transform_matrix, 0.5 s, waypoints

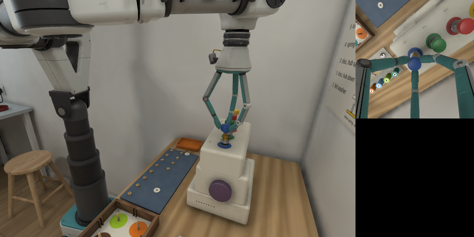R 643 -176 295, 0 0 -100, 98 20 0, 23, tips 0 -18 199, 15 8 199, -16 10 199. Base. Camera 615 -671 500, -20 91 -36, 98 22 1
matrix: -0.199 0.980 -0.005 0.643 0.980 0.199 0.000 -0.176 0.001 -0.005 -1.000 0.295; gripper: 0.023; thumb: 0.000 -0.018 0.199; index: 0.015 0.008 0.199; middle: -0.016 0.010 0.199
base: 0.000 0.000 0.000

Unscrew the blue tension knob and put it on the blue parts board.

matrix: -0.014 1.000 -0.002 0.606 1.000 0.014 0.001 -0.168 0.001 -0.002 -1.000 0.313; gripper: 0.007; thumb: 0.000 -0.010 0.196; index: 0.003 0.001 0.195; middle: -0.004 0.002 0.194
